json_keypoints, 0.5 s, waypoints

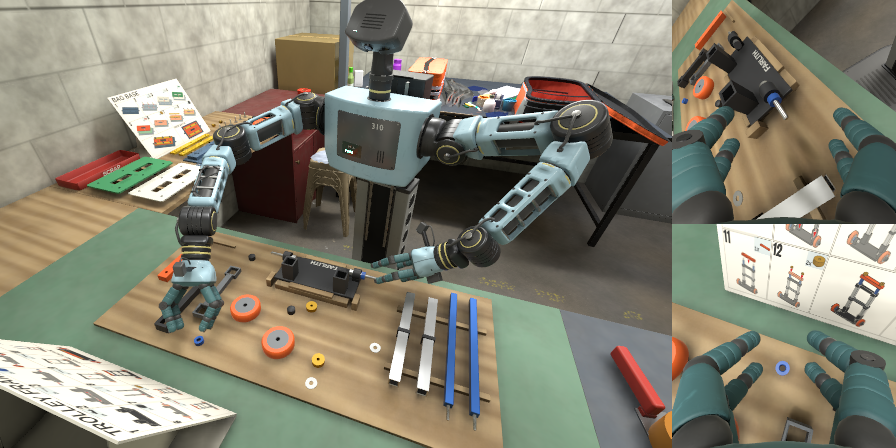R 723 -87 78, 60 38 -70, 55 -83 1, 44, tips 19 -30 131, 19 30 132, -19 30 131, -19 -31 132. L 362 214 89, 9 -76 -65, -82 31 -48, 95, tips 18 56 131, 19 -56 131, -19 -56 131, -19 57 131. Base. Camera 940 383 652, -70 -41 -58, -52 86 3
{"right": {"points": [651.2, -133.1, 162.0, 705.6, -60.4, 77.3, 740.9, -113.9, 78.2], "thumb": [18.6, -30.3, 131.1], "index": [18.6, 30.1, 131.6], "middle": [-18.6, 29.9, 131.3], "ring": [-18.6, -30.9, 131.6]}, "left": {"points": [351.2, 304.4, 167.2, 315.3, 231.9, 61.5, 409.6, 195.6, 117.3], "thumb": [18.1, 55.7, 131.5], "index": [18.6, -55.9, 131.2], "middle": [-18.6, -55.8, 131.0], "ring": [-18.6, 56.7, 130.9]}, "base": [0.0, 0.0, 0.000]}

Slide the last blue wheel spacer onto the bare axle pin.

{"right": {"points": [650.6, -131.9, 148.7, 706.6, -58.8, 65.4, 740.8, -113.0, 65.5], "middle": [-18.6, 30.0, 131.3], "ring": [-18.6, -31.1, 131.7]}, "left": {"points": [351.7, 304.6, 167.3, 315.6, 232.1, 61.6, 410.1, 195.7, 117.6], "thumb": [18.2, 55.9, 131.4], "index": [18.6, -56.3, 131.1], "middle": [-18.6, -56.2, 130.9], "ring": [-18.6, 57.1, 130.8]}, "base": [0.1, 0.1, 0.000]}
